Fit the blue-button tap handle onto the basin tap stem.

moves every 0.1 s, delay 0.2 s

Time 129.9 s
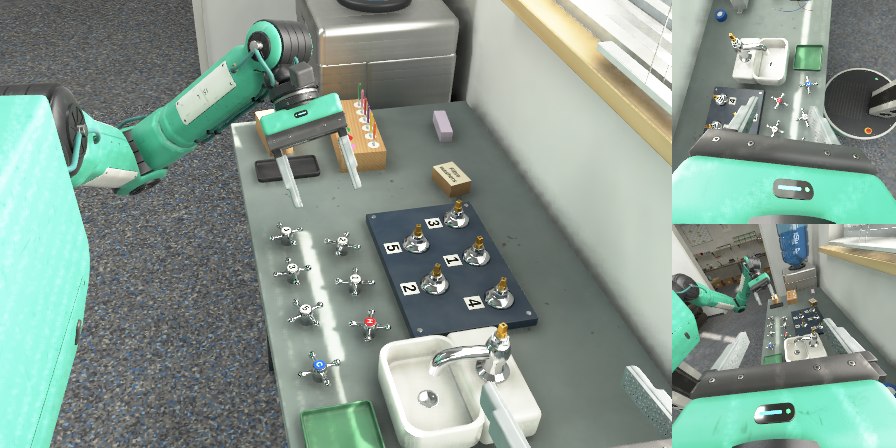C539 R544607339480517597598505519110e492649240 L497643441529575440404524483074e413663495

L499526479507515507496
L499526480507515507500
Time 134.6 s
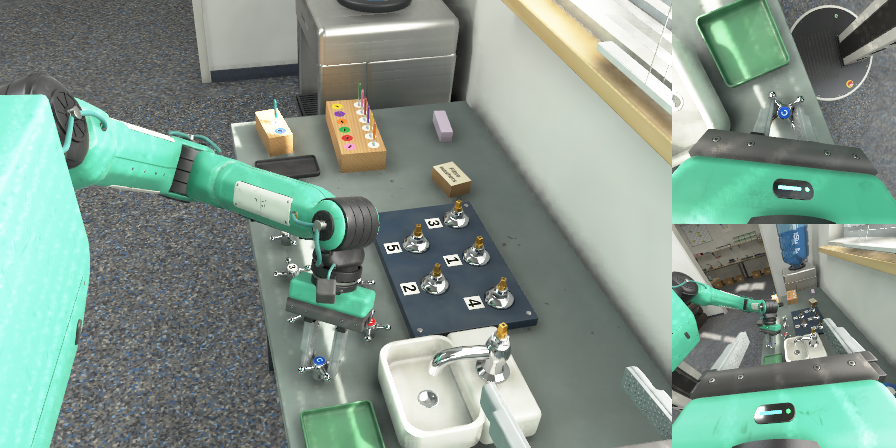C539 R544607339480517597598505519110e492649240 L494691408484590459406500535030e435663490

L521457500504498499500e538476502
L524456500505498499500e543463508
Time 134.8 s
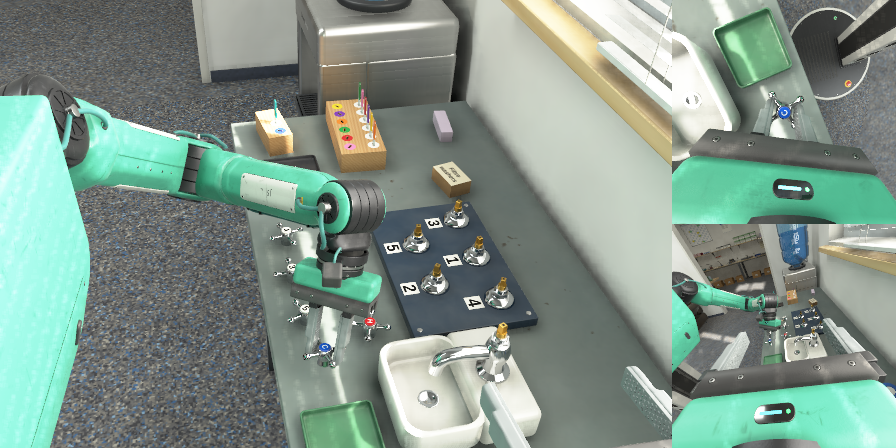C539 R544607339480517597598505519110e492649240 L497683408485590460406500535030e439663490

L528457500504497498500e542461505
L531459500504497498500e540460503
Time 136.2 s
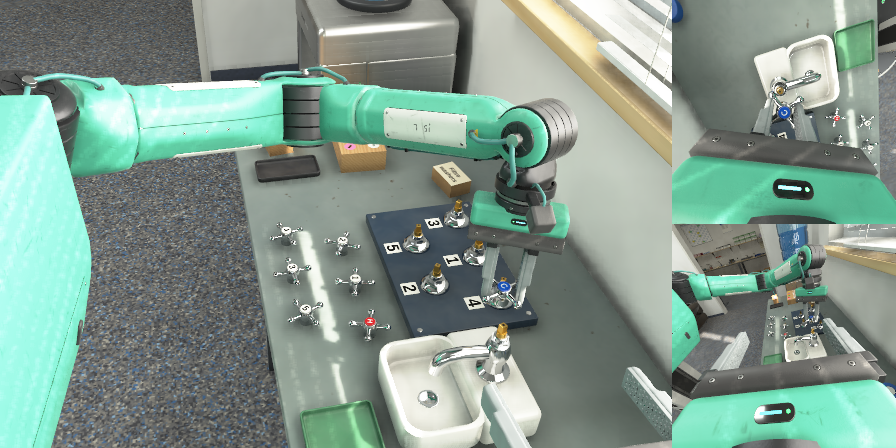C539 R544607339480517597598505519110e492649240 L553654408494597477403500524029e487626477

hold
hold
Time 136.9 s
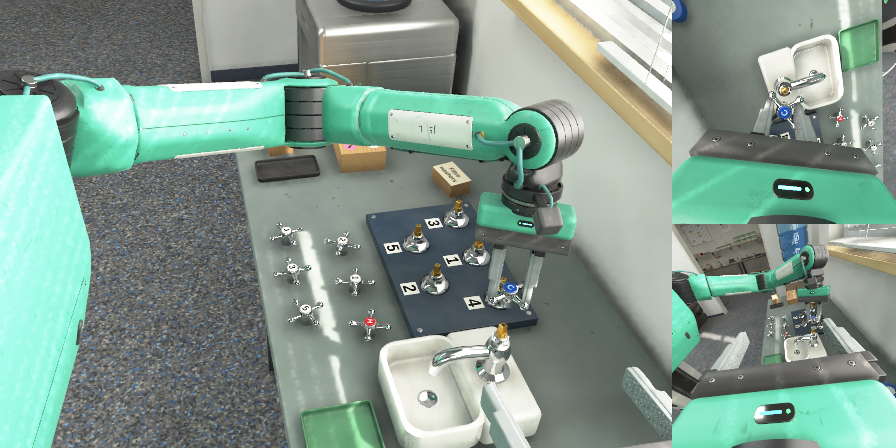C539 R544607339480517597598505519110e492649240 L555654407495597477403500524029e488626476

L496504489498499502500
L496504489498499502500
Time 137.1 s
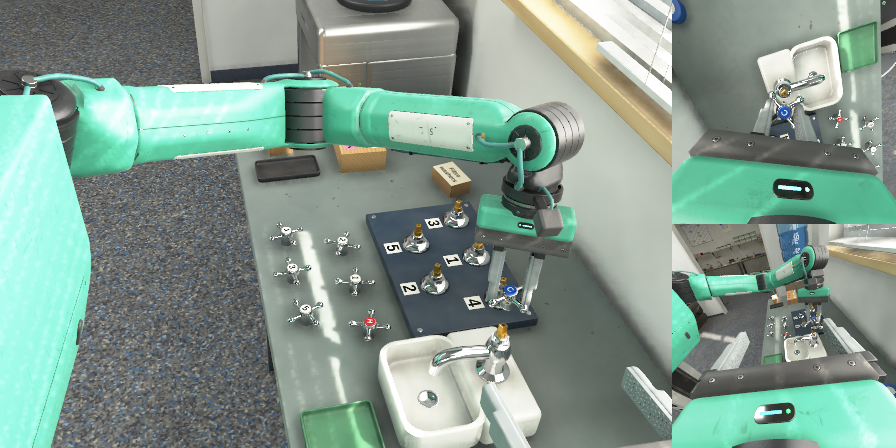C539 R544607339480517597598505519110e492649240 L554655406493597476403499524029e488627475

L497505493498499501500
L499505497
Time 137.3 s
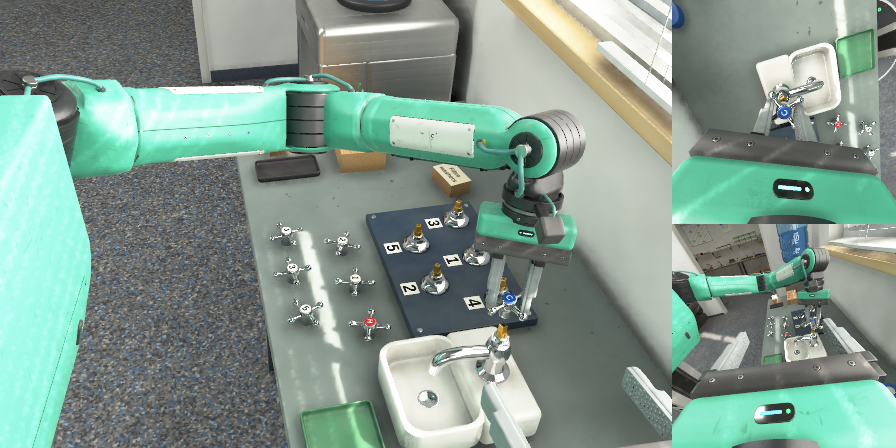C539 R544607339480517597598505519110e492649240 L554656404492596475403498523029e488628474

L499504499
L499503500
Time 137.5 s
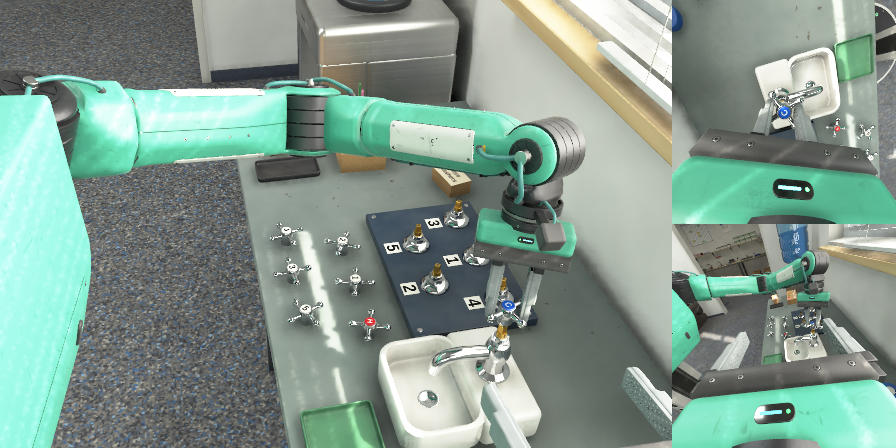C539 R544607339480517597598505519110e492649240 L553658402492596474403498522029e489629474

L499502500
L499502500
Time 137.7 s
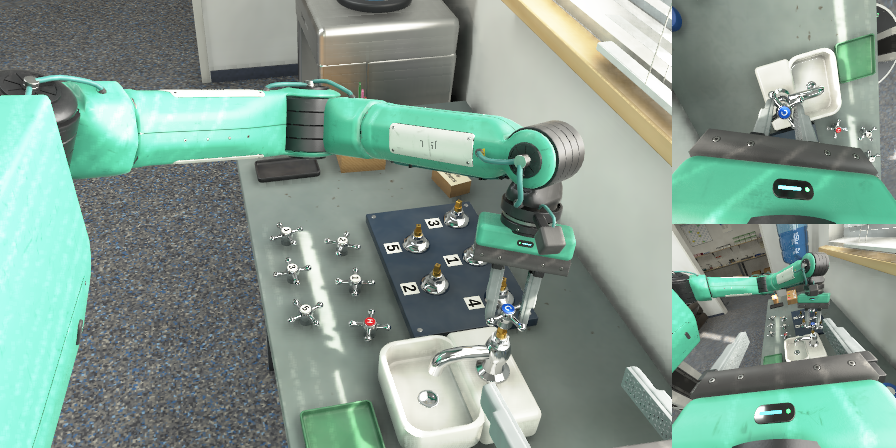C539 R544607339480517597598505519110e492649240 L554659402492596474403498522029e488629474

L498502500
L499503500
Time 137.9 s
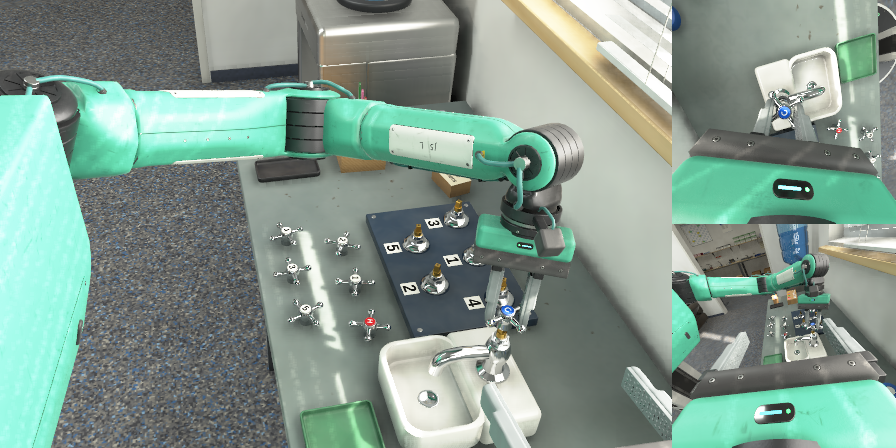C539 R544607339480517597598505519110e492649240 L554659402492596474403498522029e488630474

L499503500
L499502500
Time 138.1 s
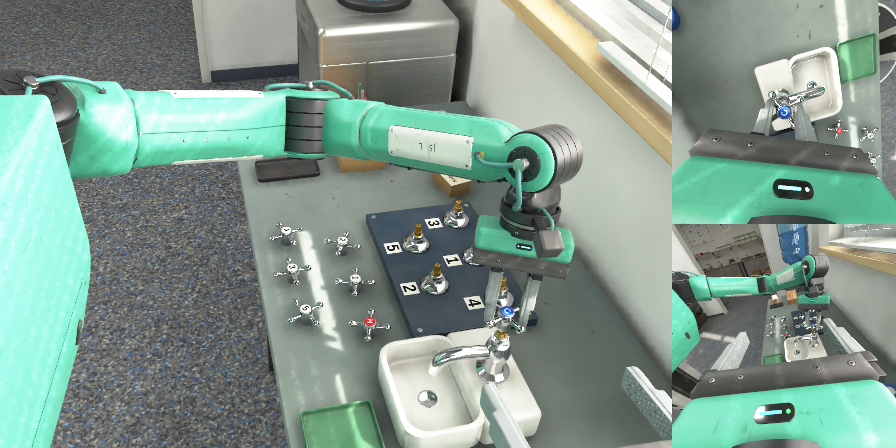C539 R544607339480517597598504519110e492649240 L553660402492596474403498522029e488630474

hold
hold
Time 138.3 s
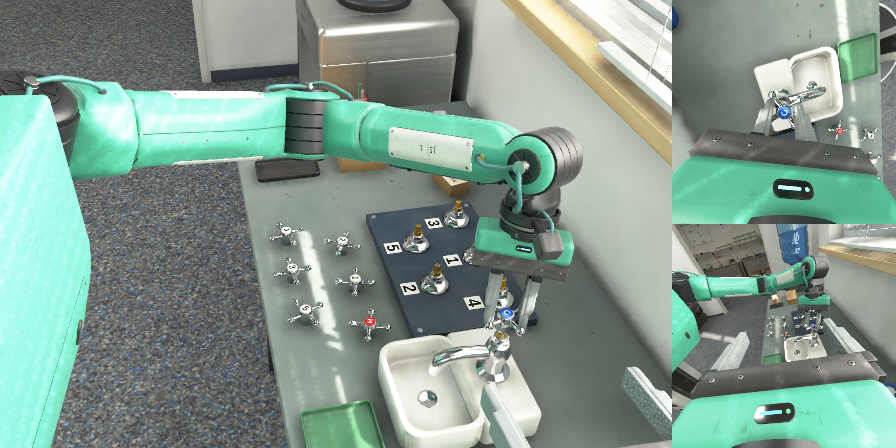C539 R544607339480517597598505519110e492649240 L553660402492596474403498522029e488630474

L499502500
L499504500
L499505500
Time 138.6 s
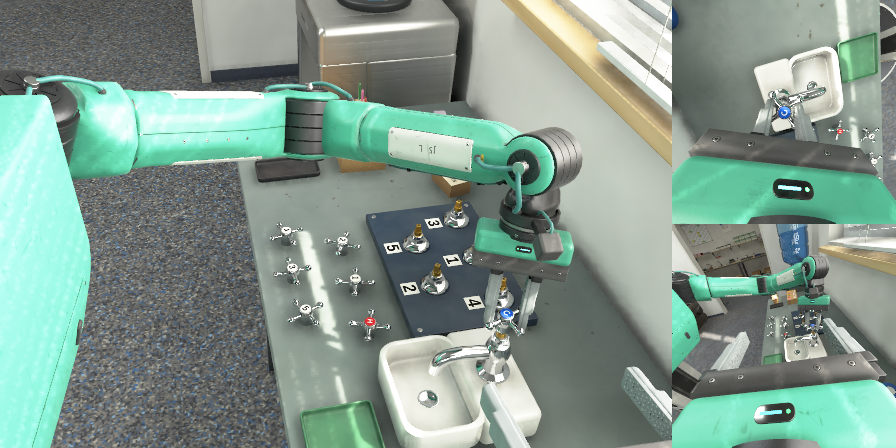C539 R544607339480517597598505519110e492649240 L553661402492596474403498522029e488630474

L499505500
L499505500
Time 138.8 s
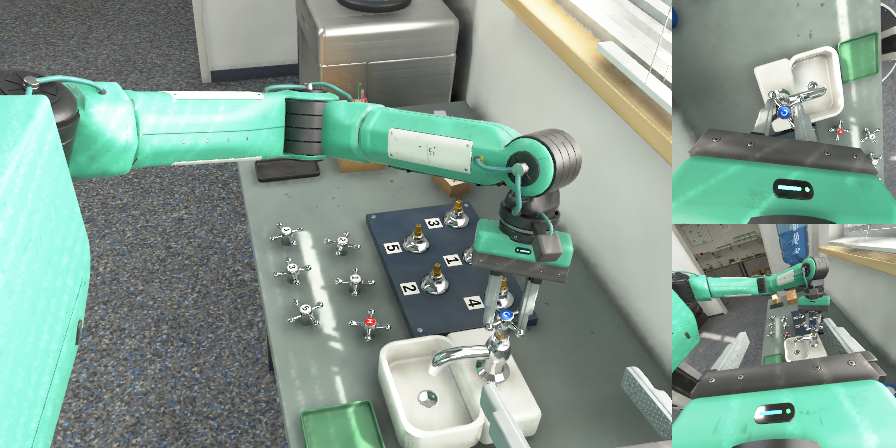C539 R544607339480517597598504519110e492649240 L553661402492596474403498522029e488630474

L499506500
L499508500
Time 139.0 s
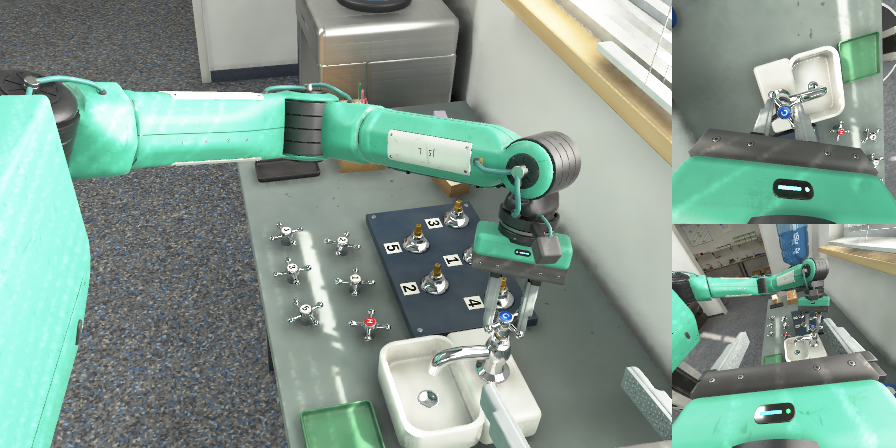C539 R544607339480517597598504519110e492649240 L553662402492596473403498523029e488631474

L499509500
L499510500
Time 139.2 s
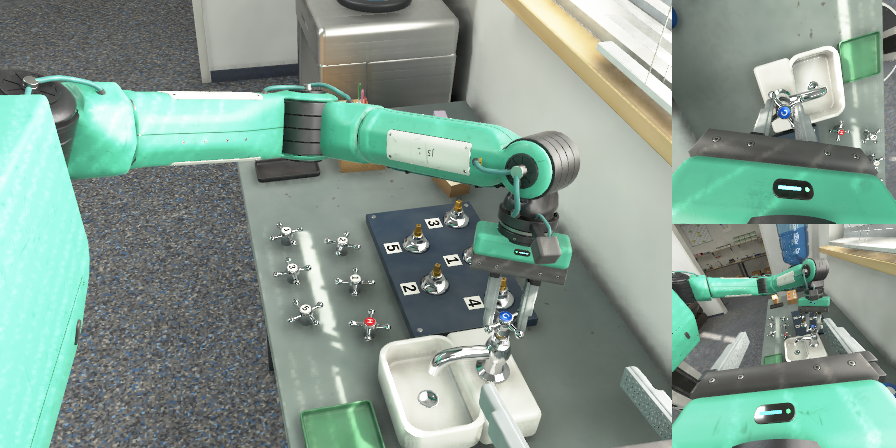C539 R544607339480517597598504519110e492649240 L553662402492596473403498523029e488631474

hold
hold
L499506500
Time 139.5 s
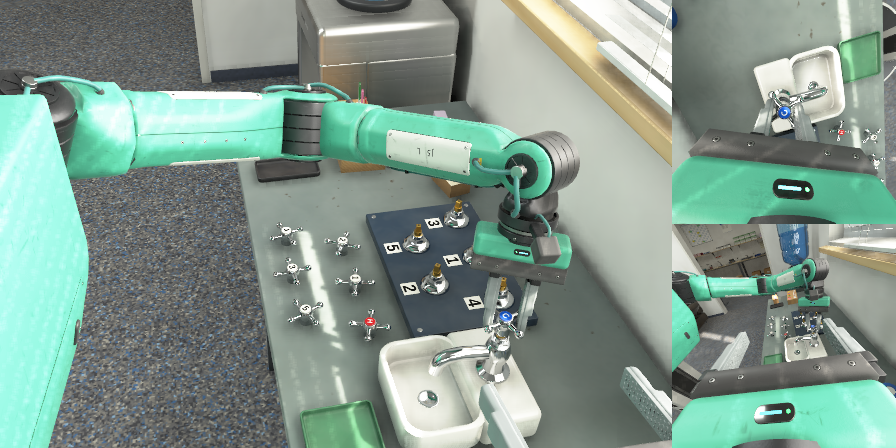C539 R543607339480517597598504519110e492649240 L553662402492596473403498523029e488631474

L499502500
L499500500
L499499500
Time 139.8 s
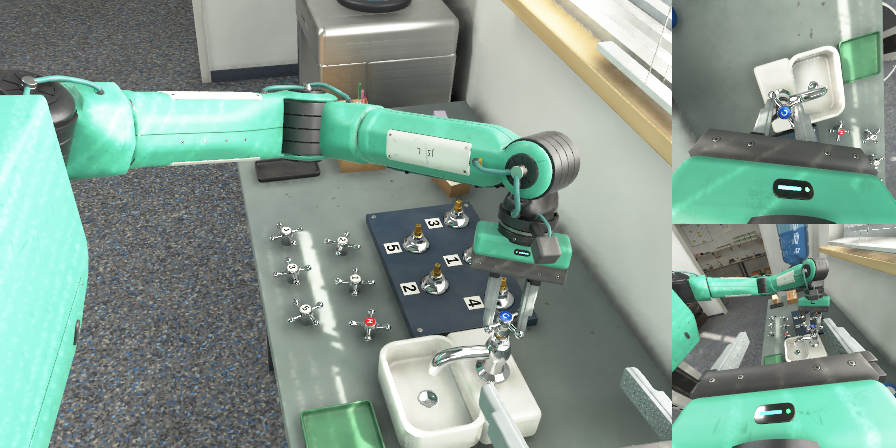C539 R544607339480517597598504519110e492649240 L553662402492596473403498523029e488631474

L499498500
hold
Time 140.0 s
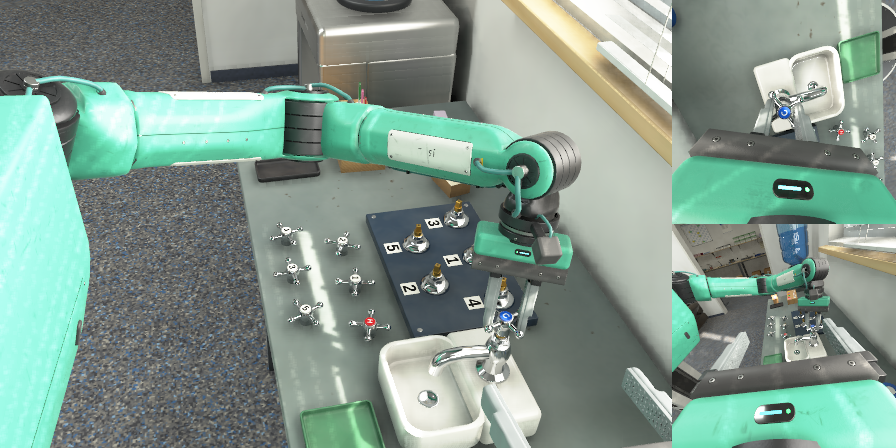C539 R544608339480517597598505519110e492649240 L553662402492596474403498523029e488631474

hold
hold
L499499500500500500525
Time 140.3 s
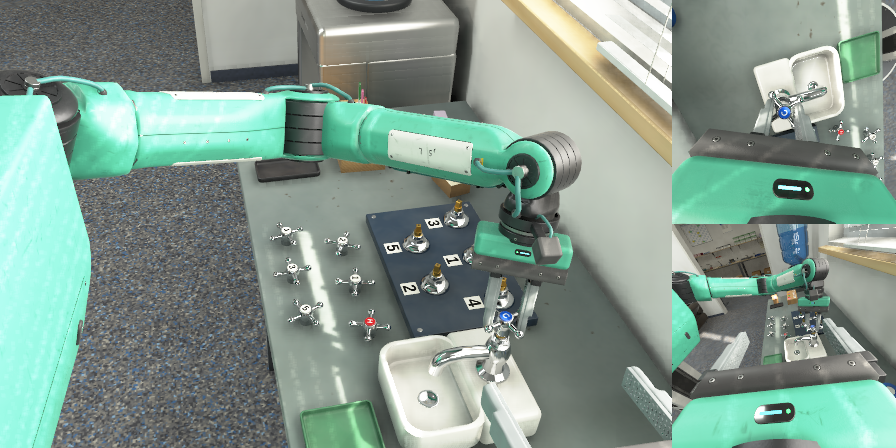C539 R544607339480517597598505519110e492649240 L553662402492596474403498522029e488631474

hold
hold
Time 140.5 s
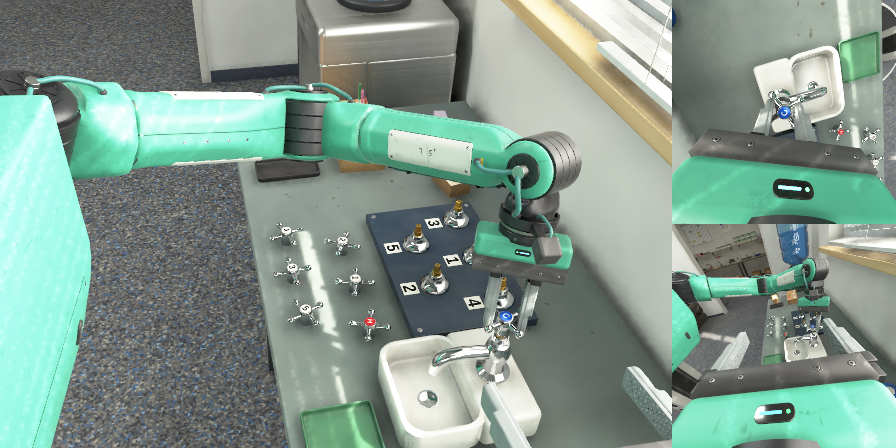C539 R544607339480517597598505519110e492649240 L553662402492596474403498522031e488631474

L499499500
L499497500
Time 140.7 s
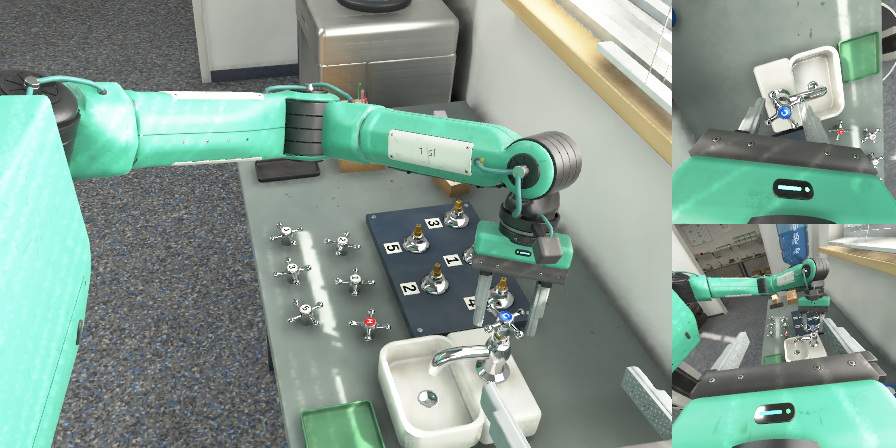C539 R544607339480517597598505519110e492649240 L553662402491596474403497523054e488631474

L500490502
L500482505
L496472507498500500500
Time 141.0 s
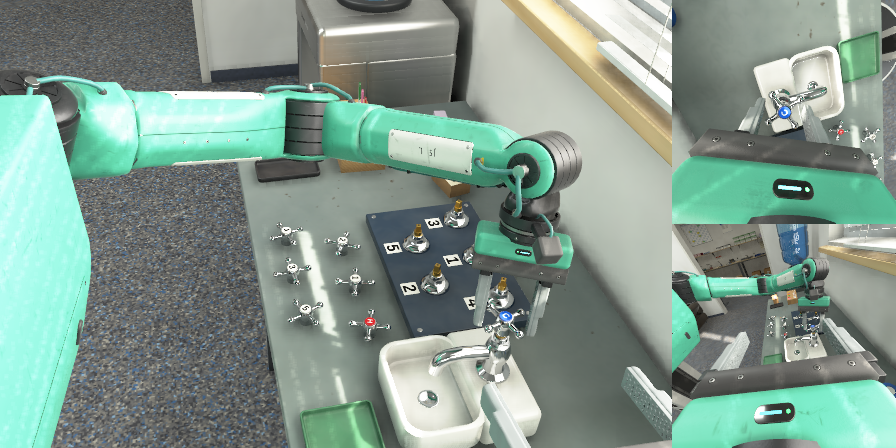C539 R544607339480517597598505519110e492649240 L554661402491596474403497522054e488630474

L490466507497500500500
L480465505494500500500
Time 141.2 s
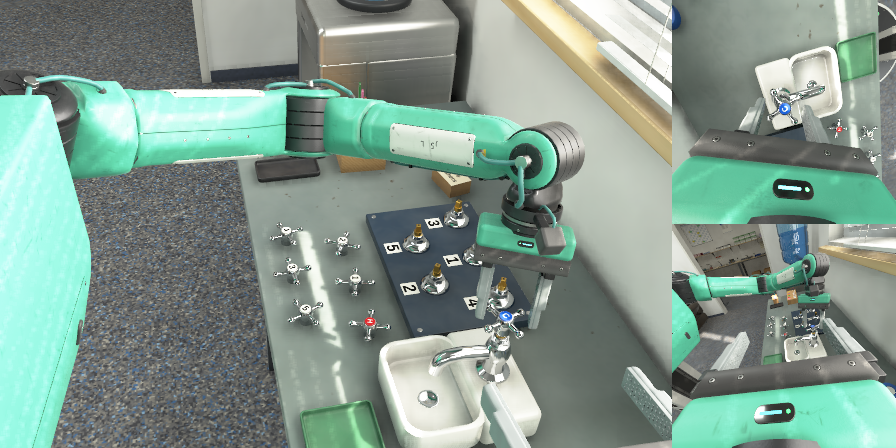C539 R544607339480517597598505519110e492649240 L554658403492596474403498522054e488629474

L469467503492500501500
L466471502492500501500
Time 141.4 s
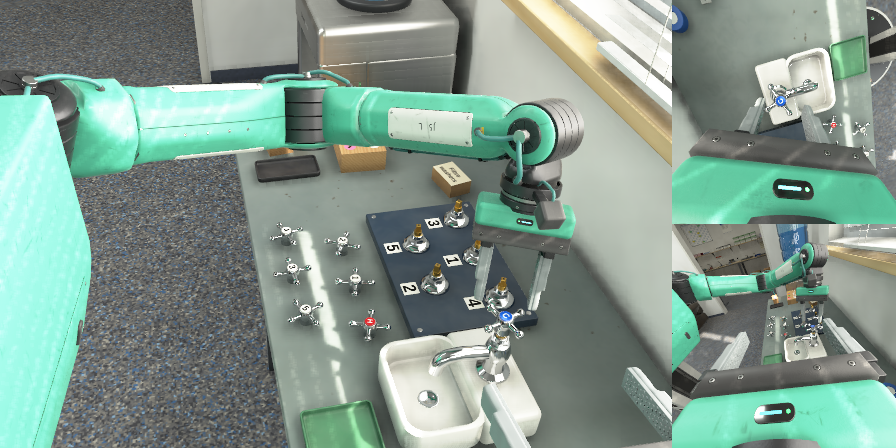C539 R544607339480517597598505519110e492649240 L552650405492595471403498522054e488626476

L469475501493500501500
L476481500494500501500
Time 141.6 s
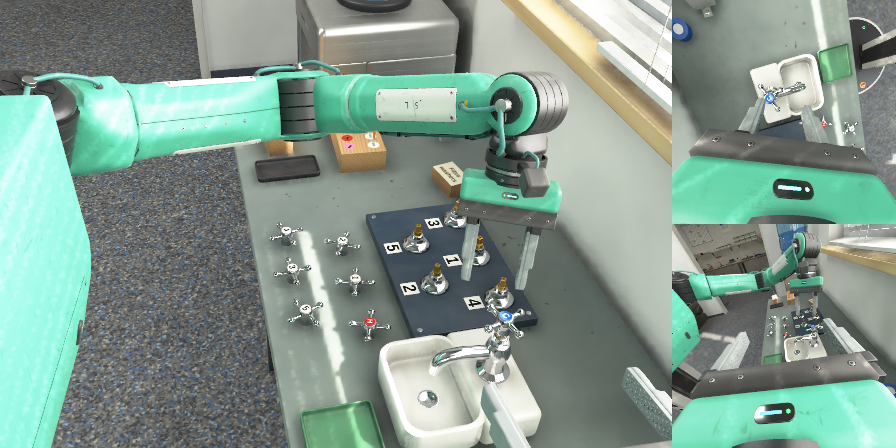C539 R544607339480517597598505519110e492649240 L546643405491594466403499522054e484625480

L483487500496500501500
L490493500
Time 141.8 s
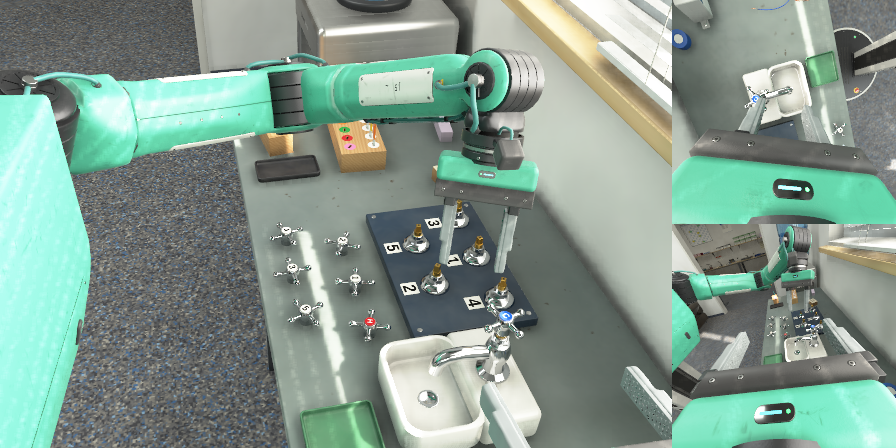C539 R544607339480517597598504519110e492649240 L539637406491592461403500522054e481625484

hold
hold
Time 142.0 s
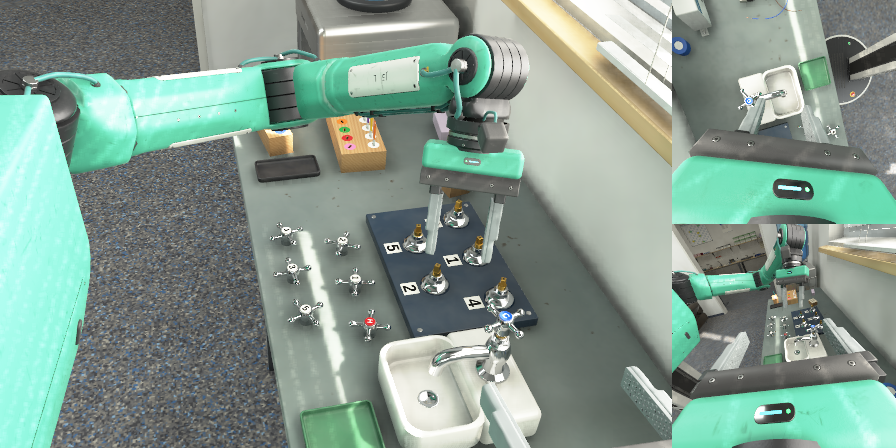C539 R544607339480517597598505519110e492649240 L535635406491590458402500522054e479625486

hold
hold
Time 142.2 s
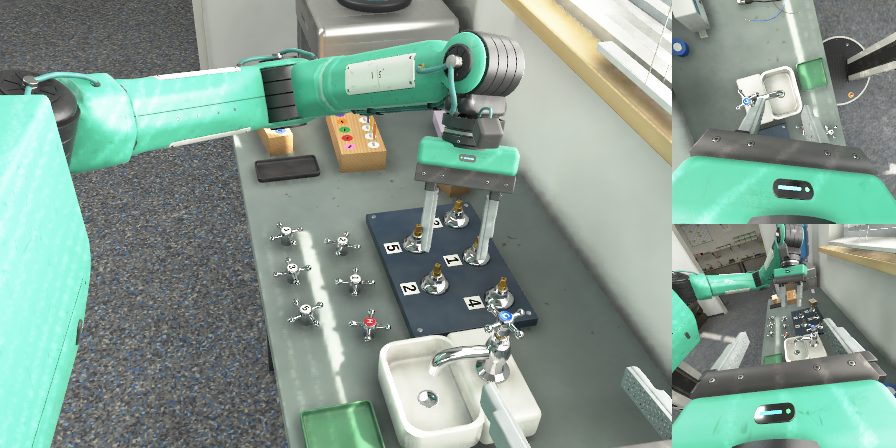C539 R544607339480517597598505519110e492649240 L534634406490590458403500522054e479625486

hold
hold
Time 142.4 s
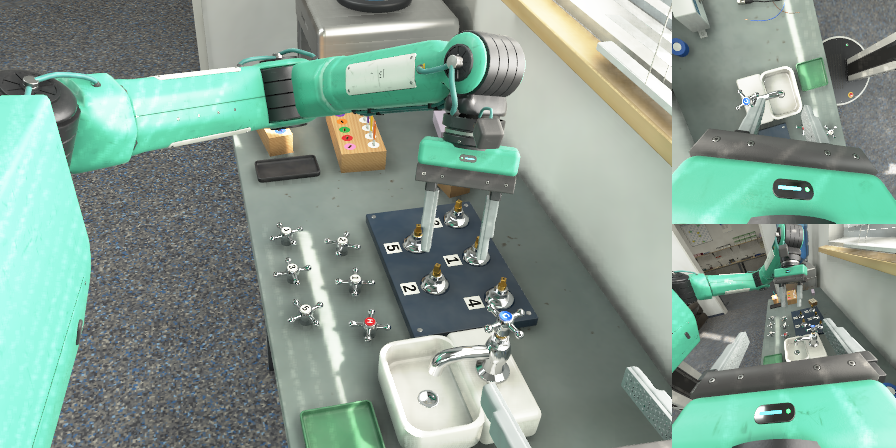C539 R544607339480517597598505519110e492649240 L535634406490590458403500522054e479625486

hold
hold
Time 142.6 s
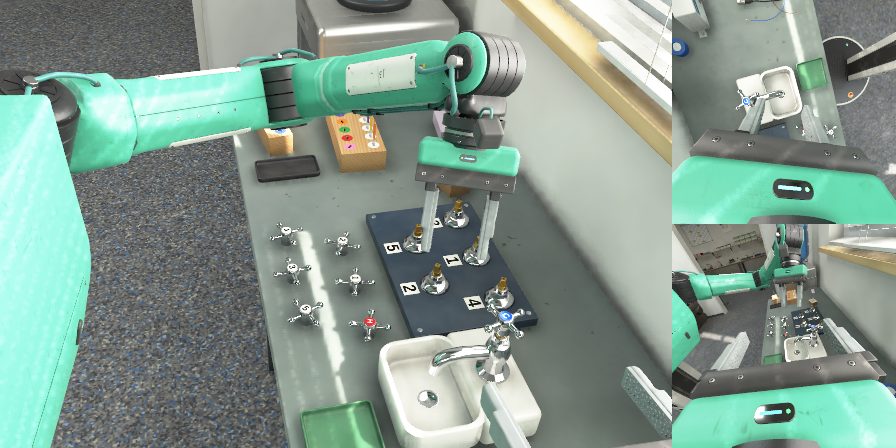C539 R544607339480517597598505519110e492649240 L534634406490590458403500522054e479625486

hold
hold
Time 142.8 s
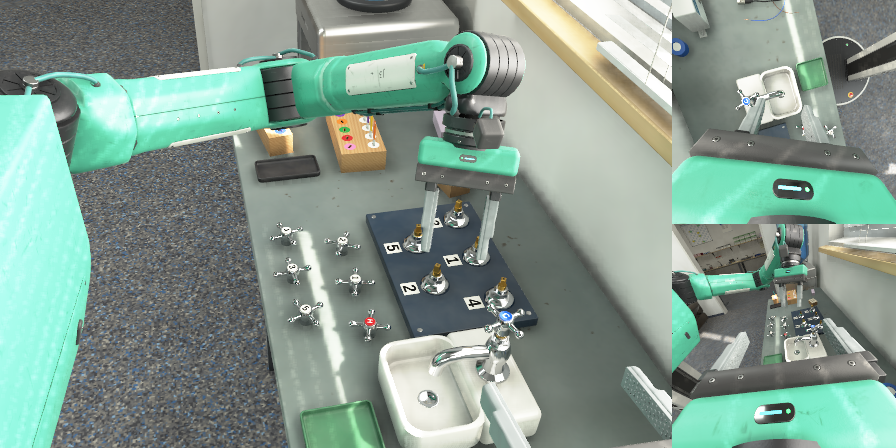C539 R544607339480517597598505519110e492649240 L535634406490590458403500522054e479625486

hold
hold
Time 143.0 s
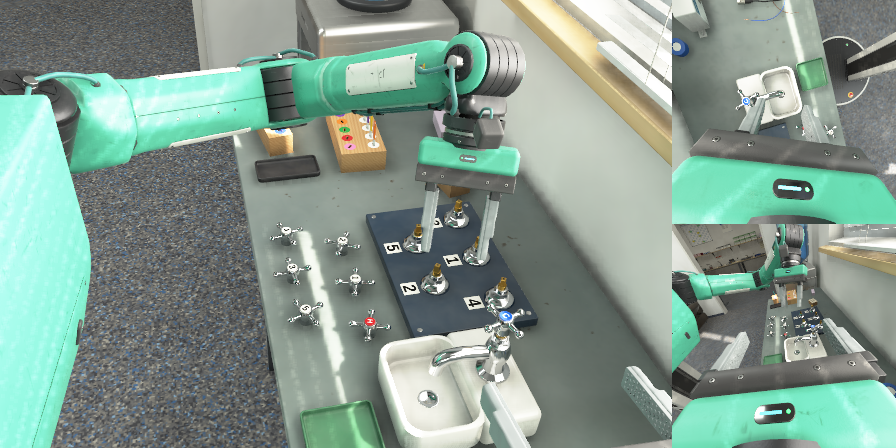C539 R544607339480517597598505519110e492649240 L535634406490590458403500522054e479625486

done
